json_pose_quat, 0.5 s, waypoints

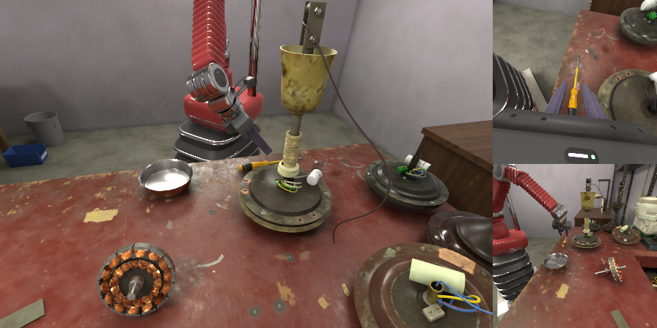R 403 451 82, -52 36 -77, 62 78 -5, 40. Camera 1030 728 479, -73 -39 -57, -50 87 4
{"arm": {"position": [0.403, 0.451, 0.082], "rotation": [0.324, -0.320, -0.886, -0.087], "gripper": 0.040}}

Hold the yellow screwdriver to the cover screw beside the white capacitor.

{"arm": {"position": [0.416, 0.437, 0.054], "rotation": [0.380, -0.318, -0.857, -0.141]}}
